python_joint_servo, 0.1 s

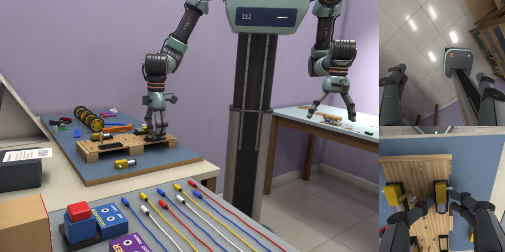R joints -5 26 101 25 -92 -36, 400 -372 77, 4 -2 -100, 75 66 2, 30, tips 0 -24 145, 12 23 147, -12 23 147. L joints -28 8 137 8 -109 96, 257 253 147, 0 0 -100, 0 -100 0, 126, tips 0 75 145, 12 -74 147, -12 -74 147. Torso joints 934. Base. Camera 1361 -149 379, -96 -10 -27, -12 99 4
right.servo_j([-0.095, 0.462, 1.760, 0.438, -1.605, -0.637])
right.gripper.move(0.030)
right.move_thumb(0.000, -0.024, 0.145)
right.move_index(0.012, 0.023, 0.147)
right.move_middle(-0.012, 0.023, 0.147)
left.servo_j([-0.486, 0.142, 2.389, 0.131, -1.894, 1.676])
left.gripper.move(0.126)
left.move_thumb(0.000, 0.075, 0.145)
left.move_index(0.012, -0.074, 0.147)
left.move_middle(-0.012, -0.074, 0.147)
torso.move(0.934)
base.move(0.000, 0.000, 0.000)

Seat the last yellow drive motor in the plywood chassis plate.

right.servo_j([-0.096, 0.474, 1.776, 0.450, -1.617, -0.628])
right.move_thumb(0.000, -0.024, 0.146)
right.move_middle(-0.012, 0.024, 0.147)
left.servo_j([-0.486, 0.142, 2.389, 0.130, -1.894, 1.675])
